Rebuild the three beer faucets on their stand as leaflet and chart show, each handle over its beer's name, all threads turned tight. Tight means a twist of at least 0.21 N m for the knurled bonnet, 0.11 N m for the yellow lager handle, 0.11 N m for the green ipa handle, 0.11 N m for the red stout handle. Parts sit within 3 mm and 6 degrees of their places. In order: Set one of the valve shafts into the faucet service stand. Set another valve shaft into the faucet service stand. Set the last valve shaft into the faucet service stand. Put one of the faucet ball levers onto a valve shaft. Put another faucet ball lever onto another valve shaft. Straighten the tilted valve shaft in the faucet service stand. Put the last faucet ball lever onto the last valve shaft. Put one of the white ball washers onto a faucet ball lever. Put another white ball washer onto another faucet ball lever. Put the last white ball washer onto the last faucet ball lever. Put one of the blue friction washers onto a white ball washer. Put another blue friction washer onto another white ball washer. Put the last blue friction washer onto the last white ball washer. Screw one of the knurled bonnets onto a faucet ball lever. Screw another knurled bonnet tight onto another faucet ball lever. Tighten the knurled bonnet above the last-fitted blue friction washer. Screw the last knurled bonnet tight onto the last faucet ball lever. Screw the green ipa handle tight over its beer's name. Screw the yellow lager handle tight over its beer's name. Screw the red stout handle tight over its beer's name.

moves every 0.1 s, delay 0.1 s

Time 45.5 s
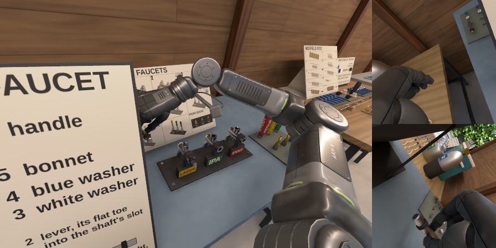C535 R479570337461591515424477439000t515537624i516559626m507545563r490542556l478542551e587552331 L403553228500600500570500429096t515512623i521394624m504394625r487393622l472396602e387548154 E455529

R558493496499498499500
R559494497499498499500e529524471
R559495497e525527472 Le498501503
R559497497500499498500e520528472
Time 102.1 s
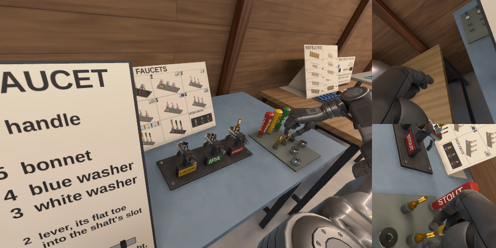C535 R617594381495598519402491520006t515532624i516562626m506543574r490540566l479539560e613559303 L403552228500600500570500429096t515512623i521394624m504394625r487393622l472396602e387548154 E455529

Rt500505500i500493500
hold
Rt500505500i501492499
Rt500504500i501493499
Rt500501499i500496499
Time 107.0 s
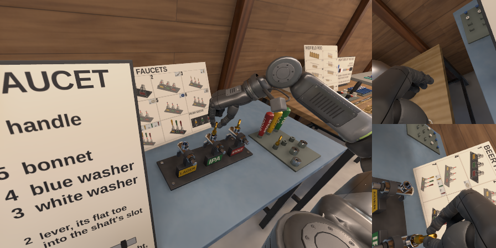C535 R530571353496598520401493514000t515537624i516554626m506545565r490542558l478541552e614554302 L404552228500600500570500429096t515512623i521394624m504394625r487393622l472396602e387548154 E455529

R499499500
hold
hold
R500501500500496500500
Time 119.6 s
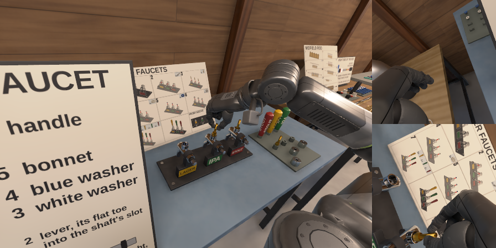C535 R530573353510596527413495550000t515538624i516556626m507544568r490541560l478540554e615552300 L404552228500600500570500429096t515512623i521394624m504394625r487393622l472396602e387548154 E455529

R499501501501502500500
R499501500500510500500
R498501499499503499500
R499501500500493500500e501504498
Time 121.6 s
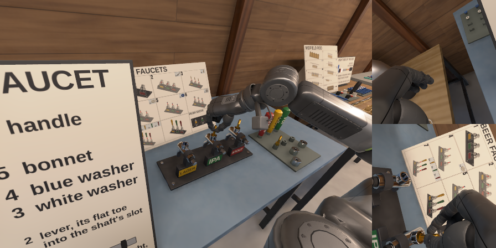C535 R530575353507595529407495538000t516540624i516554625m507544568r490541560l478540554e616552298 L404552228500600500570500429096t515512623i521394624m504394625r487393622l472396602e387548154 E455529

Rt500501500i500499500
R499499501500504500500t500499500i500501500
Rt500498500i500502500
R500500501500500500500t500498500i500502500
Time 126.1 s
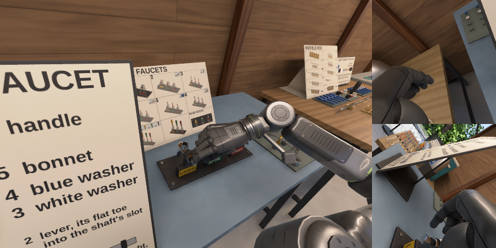C535 R518584326450586511422460452014t515527624i515567625m506544574r490540566l478539559e618569291 L404552228500600500570500429096t515512623i521394624m504394625r487393622l472396602e387548154 E455529

R493508504
R493507504
R496504502
R498502501
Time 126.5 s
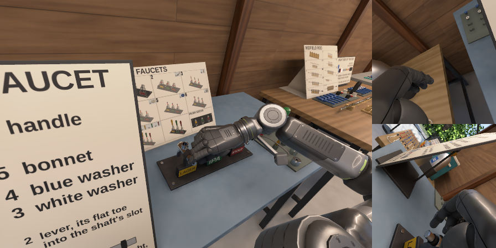C535 R515587328450586511422460452014t515527624i515567625m506544574r490540566l478539559e618569293 L404552228500600500570500429096t515512623i521394624m504394625r487393622l472396602e387548154 E455529

hold
Rt500502500i500499500
Rt500504500i500497500
hold
Rt500503500i500497500
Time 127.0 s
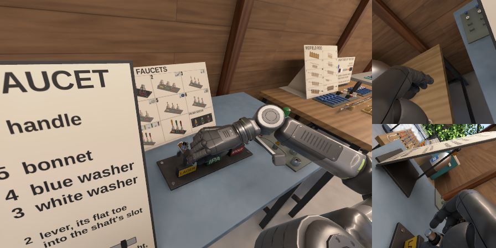C535 R515588328450586511422460453011t515528624i515566625m506544574r490540566l478539559e617568293 L404552228500600500570500429096t515512623i521394624m504394625r487393622l472396602e387548154 E455529

Rt500503500i500497500
Ri500497500
Rt499503500i500496500
Rt499503500i500496500
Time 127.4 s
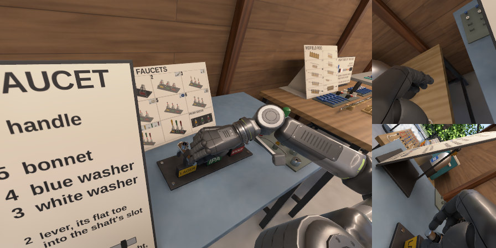C535 R515588328450586511422460453006t516532624i516562625m506544574r490540566l478539559e618568293 L404552228500600500570500429096t515512623i521394624m504394625r487393622l472396602e387548154 E455529

Rt500503500i499500500
Rt500503500i500501500
Rt500503500
Rt500501500i500497500
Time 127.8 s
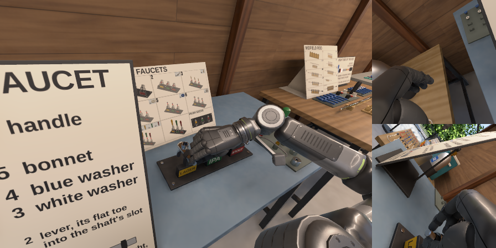C535 R515587328450586511422460452002t515535624i515561625m506544574r490540566l478539559e618568293 L404552228500600500570500429096t515512623i521394624m504394625r487393622l472396602e387548154 E455529

Rt501505498i501492498m500500498r500500499l501500499
Rt501509497i502488497m500500497r500500497l501500497
R499499500501500499500i502489496m500500497
R499499500503500495500t501510497i502489496m500500497r500500497l501500497
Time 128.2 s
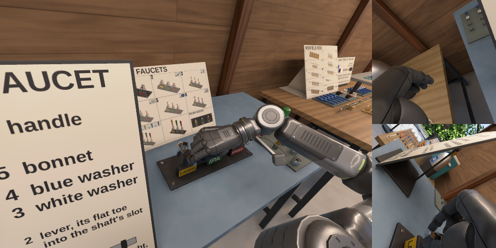C535 R515587328450586511421460453000t515536624i516559625m506544572r490540564l479539557e618568293 L404552228500600500570500429096t515512623i521394624m504394625r487393622l472396602e387548154 E455529

R498499499505500491500m500500497r500500497
R497499499507500487500m500500497r500500497l501501498
R497499499508500485500m500500497r500500497l500500498
R497499499509500484500
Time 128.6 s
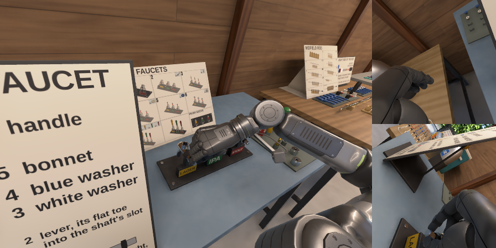C535 R515587328461591517417474450000t515537624i516559625m506544569r490540561l479540555e617566296 L404552228500600500570500429096t515512623i521394624m504394625r487393622l472396602e387548154 E455529

R497499498509500484500m500500497r500501497l500500498
R497499499509500484500
R497500499509500484500m500500497l500501499
R497500499509500485500m500500497r499501499l500501499
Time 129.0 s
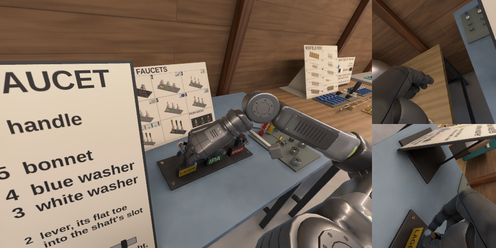C535 R515587328482594529414499448000t515537624i516559625m506544565r491541558l479540552e613562304 L404552228500600500570500429096t515512623i521394624m504394625r487393622l472396602e387548154 E455529

R497500499508500487500t501507498i501492498m500500498
R498499500504500492500t500502499i500497499m500500501r501500500
Rt500499500i500501500r501499500l500499501
R500500501t500499500i500501500m500500502
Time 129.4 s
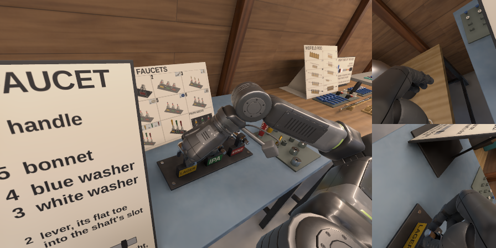C535 R514587328496593537415516449001t515536624i516560625m506544564r491541557l479540552e608559312 L404552228500600500570500429096t515512623i521394624m504394625r487393622l472396602e387548154 E455529

Rt500498500i500502500
Rt500497500i500502500
Rt500493500i500505500m500500502r500500502l501500501
Rt500493500i499505500r499500504l501500502
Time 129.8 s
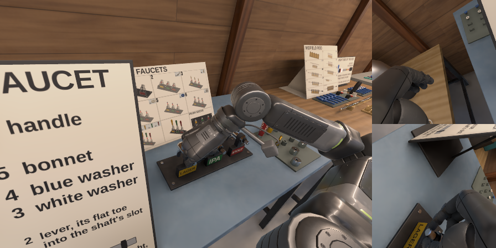C535 R514587328496593537415516449005t515533624i516563625m506544565r491540557l478539553e607559312 L404552228500600500570500429096t515512623i521394624m504394625r487393622l472396602e387548154 E455529

Ri499503500m500500502r499499504l500501504
Rm500500502r499501504l500500504
Rt500499500m500500502r500500504
Rm500500502r500501503l500500502
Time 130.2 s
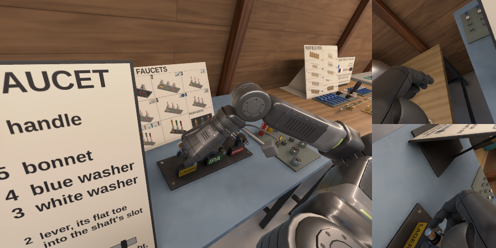C535 R514587328496593537415516449013t515527624i515567625m507544568r490540563l479540557e607559312 L404552228500600500570500429096t515512623i521394624m504394625r487393622l472396602e387548154 E455529

Rm500500502r500500502l500500502
Rm500500502r500500502
Rm500500502
Rm500500502
Rm500500502
Rm500500502
R500500499m500500502
hold
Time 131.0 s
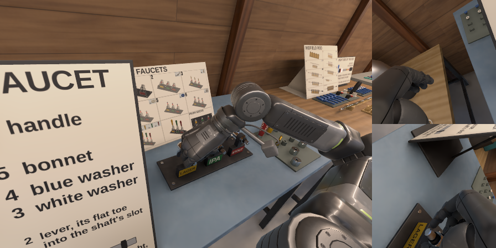C535 R514587328495593537415516449013t515527624i515567625m507544572r490540566l478539559e607559312 L404552228500600500570500429096t515512623i521394624m504394625r487393622l472396602e387548154 E455529

hold
hold
R502493495
R503487490
R502480487500502500500
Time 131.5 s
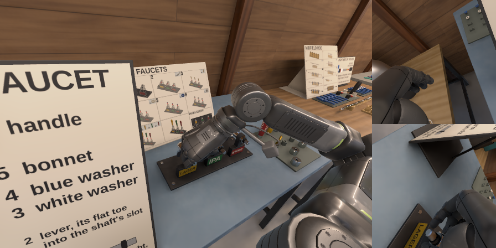C535 R515587327496593537416516449013t515527624i515567625m507544574r490540566l478539559e608559312 L404552228500600500570500429096t515512623i521394624m504394625r487393622l472396602e387548154 E455529

R498476491498504501500
R487472504496509502500
R477470520493513504500
R471472533491516504500
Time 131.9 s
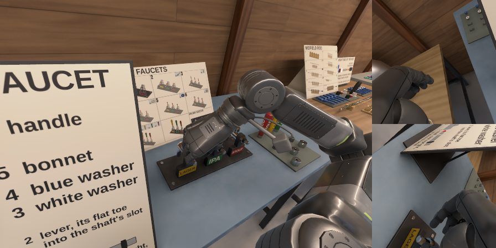C535 R514578324496594535412514454013t515527624i515567625m507544574r490540566l478539559e605558315 L404552228500600500570500429096t515512623i521394624m504394625r487393622l472396602e387548155 E455529

R472475540490516502500
R474477544489515499500
R476479545488513496500e461489530
R481484536490509495500e466489524
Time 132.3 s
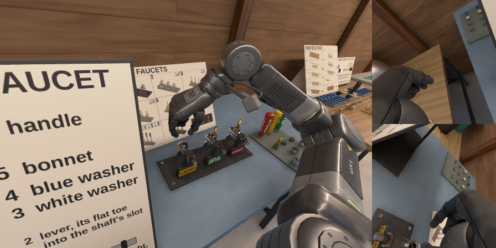C535 R503568338500598522404506472013t515527624i515567625m507544574r490540566l478539559e592555328 L404552228500600500570500429096t515512623i521394624m504394625r487393622l472396602e387548154 E455529

R487488525493506496500e474490516
R494494512497503498500
hold
hold
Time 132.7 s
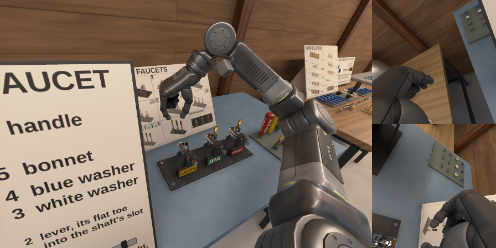C535 R498563349507599510402509480013t515527624i515567625m507544574r490540566l478539559e581552335 L404553228500600500570500429096t515512623i521394624m504394625r487393622l472396602e387548154 E455529

hold
hold
hold
R511498502t500501501i500497500
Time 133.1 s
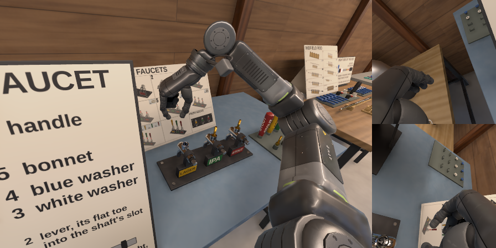C535 R498563349507599511402509481013t515527624i515567625m507544574r490540566l478539559e581552335 L404552228500600500570500429096t515512623i521394624m504394625r487393622l472396602e387548154 E455529

R524497504501500501500t500503501i500495500
R541496507501500502500t500504500
R552497509502499502500t501506498i501494498
R559497511502499502500t501517495i502484495m500500498r500500497l500500498
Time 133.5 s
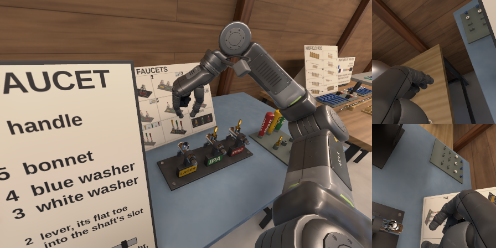C535 R508562351505599512402507481008t515530624i515562625m507544574r490540566l478539559e587553331 L404552228500600500570500429096t515512623i521394624m504394625r487393622l472396602e387548154 E455529

R559498511502499502500t500503499i501496499m499500500r500500499l501500500
R558499511501499502500t501509497i502491497m500500498r500500498l501500499
R558500511501499502500t499492503i498509503m500500502r500500502l500500501
R558501512501499502500i498509503
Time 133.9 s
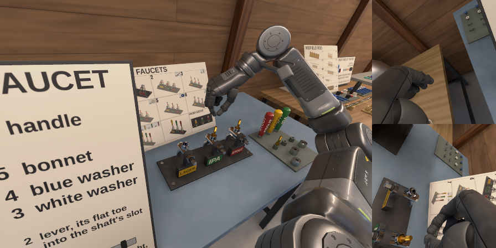C535 R532562356501599514402504479000t516540622i517552622m506544572r490540564l479539558e601557320 L404552228500600500570500429096t515512623i521394624m504394625r487393622l472396602e387548154 E455529

R558502512501499502500t499493502e518509478
R558503512501499502500e514510481
R558504513501500502500e511509484
R557506513501500502500
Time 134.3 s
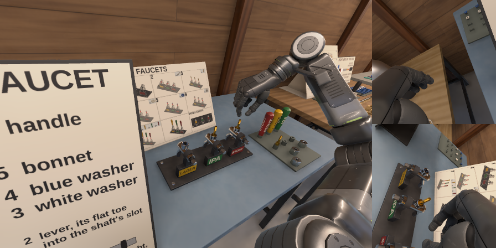C535 R555563361497599516402501478006t515532624i515561626m506544575r490540566l478539559e608560311 L404552228500600500570500429096t515512623i521394624m504394625r487393622l472396602e387548154 E455529

R557507513500500502500
R557509513500500502500e506497490
R556511513499500502500e506489489
R555515513499501502500e505484492
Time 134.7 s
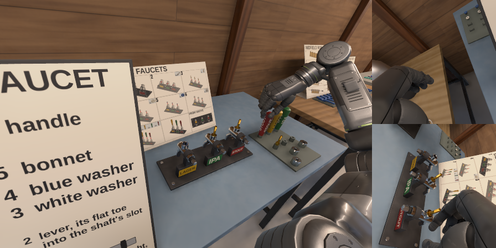C535 R578566367493598516402497478006t515532624i515562626m506544575r490540566l478539559e612561306 L404552228500600500570500429096t515512623i521394624m504394625r487393622l472396602e387548154 E455529

R553519513500501502500e503482496
R549526513500500502500e500482499
R542531512500500502500
R530534508
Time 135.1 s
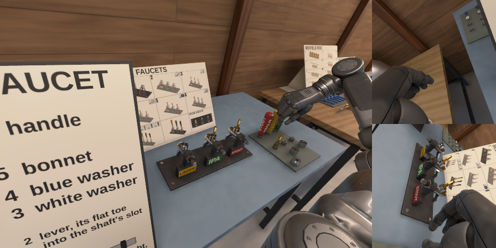C535 R598576372489598515403492479006t515532624i515562626m506544575r490540566l478539559e613555304 L403553228500600500570500429096t515512623i521394624m504394625r487393622l472396602e387548154 E455529

R517533505
R506520502
hold
hold
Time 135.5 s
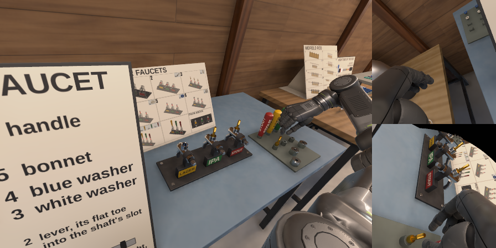C535 R605587374488598515403491479006t515532624i515562626m506544575r490540566l478539559e612556305 L403553228500600500570500429096t515512623i521394624m504394625r487393622l472396602e387548154 E455529

hold
hold
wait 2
R497499500
hold
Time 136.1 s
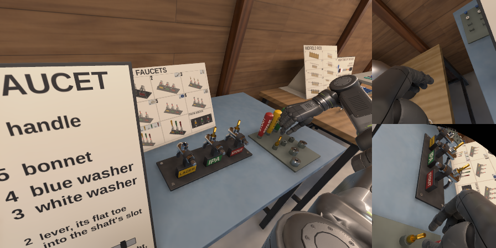C535 R605587374489598515403492479006t515532624i515562626m506544575r490540566l478539559e612556305 L403553228500600500570500429096t515512623i521394624m504394625r487393622l472396602e387548154 E455529

R498498500
hold
hold
hold
R498504500
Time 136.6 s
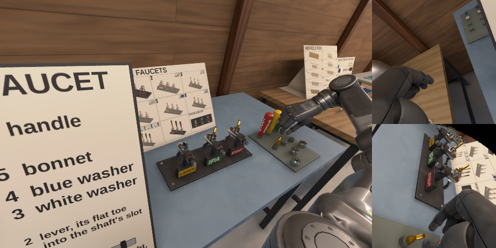C535 R605587374489598515403492479006t515532624i515562626m506544575r490540566l478539559e612556305 L403553228500600500570500429096t515512623i521394624m504394625r487393622l472396602e387548154 E455529

R498509499500499501500
R498512499
R499511500
R498510500
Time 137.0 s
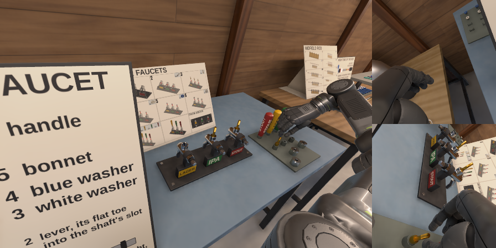C535 R604591374487598515403491478006t515532624i515562626m506544575r490540566l478539559e612556305 L403553228500600500570500429096t515512623i521394624m504394625r487393622l472396602e387548154 E455529

R499509500
hold
R499501500
hold
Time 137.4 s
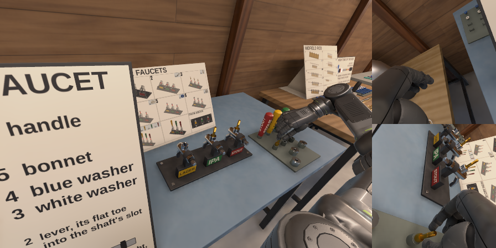C535 R604594374488598515403491478006t515532624i515562626m506544575r490540566l478539559e612557304 L403553228500600500570500429096t515512623i521394624m504394625r487393622l472396602e387548154 E455529

Rt500505500i501495500
hold
Ri501494500
Rt500504500i500494500
Rt500504500i500494499
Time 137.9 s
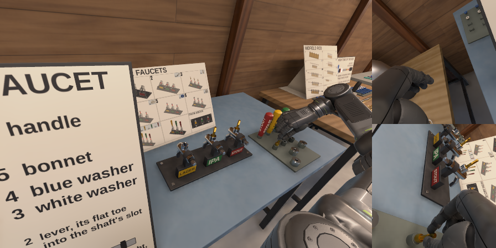C535 R604594374488598515403491478000t515537624i516556626m506544575r490540566l478539559e612557304 L403553228500600500570500429096t515512623i521394624m504394625r487393622l472396602e387548154 E455529

Rt500504500
Rt500502499i501495498m500500499
Rt501507497i502491497m500500497r500500497l501500498
hold
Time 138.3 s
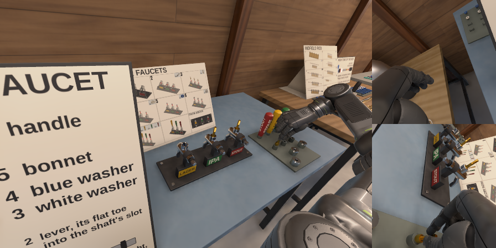C535 R604594374488598515403491478000t515538625i516553626m506544574r490540566l478539559e612557304 L403553228500600500570500429096t515512623i521394624m504394625r487393622l472396602e387548154 E455529

Ri501493498m500500497r500500497l501500497
Rt500504499m500500497r500500497
Ri500495498m500500497r500500497l500500498
Rm500500497r500500497l500500498
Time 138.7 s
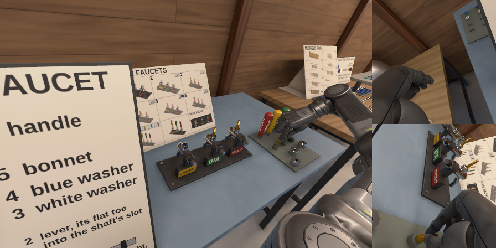C535 R605594374488598515403491478000t515540624i517550625m506544569r490540561l479540556e612557304 L403553228500600500570500429096t515512623i521394624m504394625r487393622l472396602e387548154 E455529

hold
Rt500502499i500498499m500499500r500501500l501500500
Rt500497500i499506500m500500504r500500502l500500503
Rt500493501i499511501m500500506r499501504
Rt500493501i498511501r499501504
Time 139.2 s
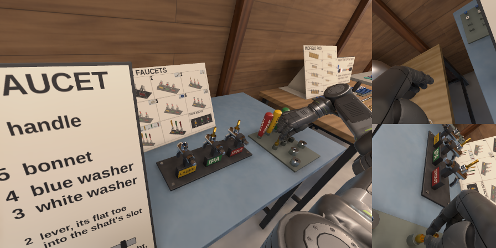C535 R605594374488598515403491478000t515539624i517552625m507543569r490540561l479540555e612557304 L403553229500600500570500429096t515512623i521394624m504394625r487393622l472396602e387548154 E455529

Ri499508500l500500502
Rr500500502
Ri500501500l500500502
R499498499i500499500
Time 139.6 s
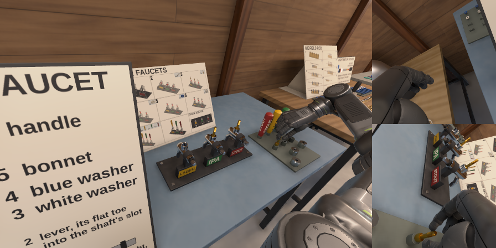C535 R604594374488598515403491478006t515532625i515563625m507544574r490541565l478540558e612557304 L403553228500600500570500429096t515512623i521394624m504394625r487393622l472396602e387548154 E455529

R499491499
R499483500i500499500
R498478500
R498479500
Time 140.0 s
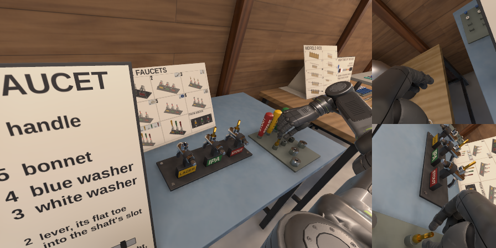C535 R604591374487598515403491478006t515532625i515562625m507544574r490541566l478540559e612556304 L403553228500600500570500429096t515512623i521394624m504394625r487393622l472396602e387548154 E455529

R499486500
R499494500
hold
hold
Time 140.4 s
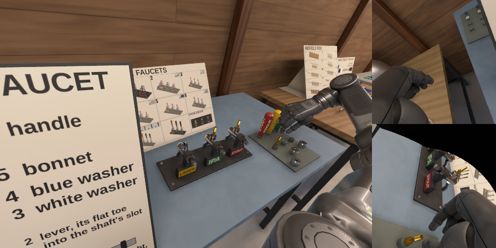C535 R604586374488598515403491478006t515532625i515562625m507544574r490541566l478540560e611555306 L403553228500600500570500429096t515512623i521394624m504394625r487393622l472396602e387548154 E455529

R498505500
R498511500500501499500
R498514500
R499514500
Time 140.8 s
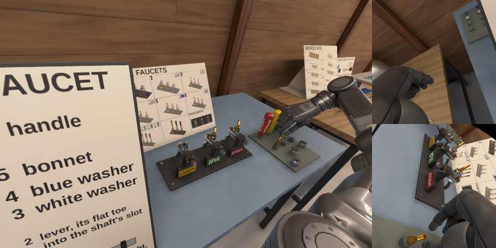C535 R604589374488598515403492479006t515532625i515562625m507544574r490541566l478540560e612556305 L403553228500600500570500429096t515512623i521394624m504394625r487393622l472396602e387548154 E455529

R499513500
R499511500
R498506500
R498502500
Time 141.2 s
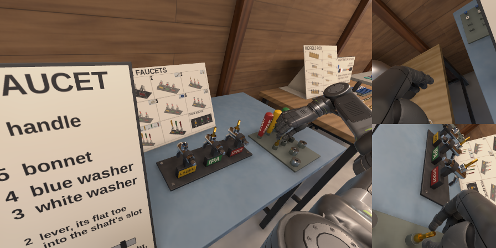C535 R604594374488598515403492479006t515532625i515562625m507544574r490541566l478540560e613557304 L403553228500600500570500429096t515512623i521394624m504394625r487393622l472396602e387548154 E455529

hold
Rt500504500i500498500
Rt500506500i500495500
Rt500506500
Rt500505500i501495500
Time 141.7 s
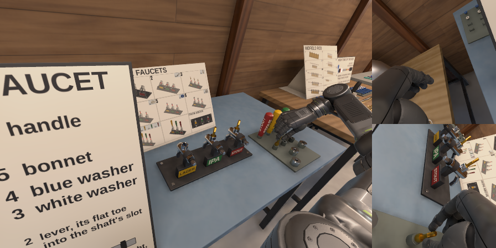C535 R604594374488598515403492479002t515535625i516560626m507544574r490541566l478540560e613557304 L403553228500600500570500429096t515512623i521394624m504394625r487393622l472396602e387548154 E455529

Rt500505500i501495500
Rt500502499i500498499
Rt501505498i501495498m500500498r500500499l501500498
Rm500500497r500500497
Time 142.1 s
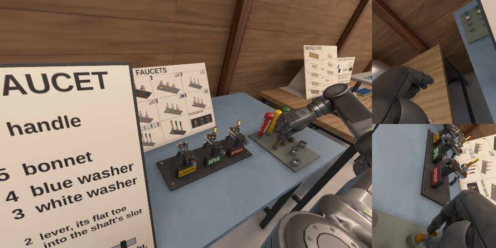C535 R604594374488598515403492479000t515538625i516557626m507544574r490541566l478540560e613557304 L403553228500600500570500429096t515512623i521394624m504394625r487393622l472396602e387548154 E455529

Rt501507498i501493498m500500497l501500497
Rm500500497r500500497
Rm500500497r500500497l500500498
Rm500500497l500500498
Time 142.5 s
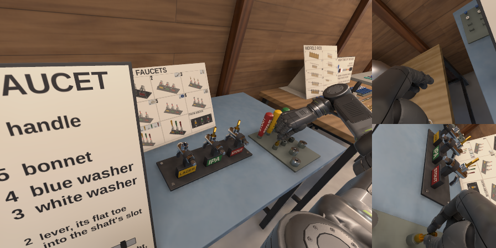C535 R604594374488598515403492479000t515539624i516556626m507544570r490541563l479540556e613557304 L403553228500600500570500429096t515512623i521394624m504394625r487393622l472396602e387548154 E455529

Rt501507498m500500497r500501498l500501498
Rr500501498
Rt500504499i500497499m500500499r500500499
Rt500499500i500499500m500500502r500499501l500499501
Ri500501500
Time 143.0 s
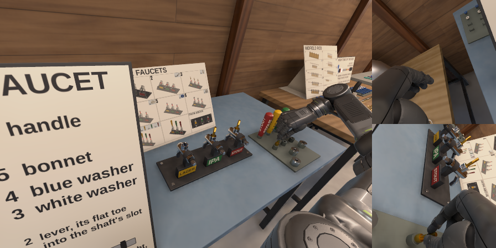C535 R604594374488598515403492479000t515539625i516556626m507544567r490541559l478541554e613557304 L403553228500600500570500429096t515512623i521394624m504394625r487393622l472396602e387548154 E455529

Rt500498500i500502500m500500501
Rt500498500i500502500
Rt500497500i499503500
Rt500496500m500500501r500500501l501500501
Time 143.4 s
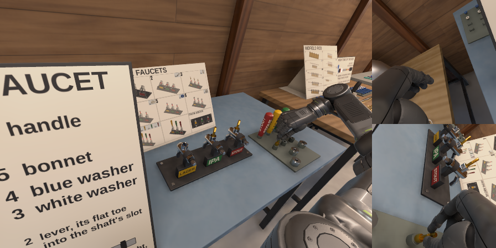C535 R604594374488598515403492479000t515536625i516558626m507544568r490540561l478540555e613557304 L403553228500600500570500429096t515512623i521394624m504394625r487393622l472396602e387548154 E455529

Ri500502500m500499503r500500502l501500502
Rm500499504
Rr500500502l500500502
Rm500500502r500500502l500500502
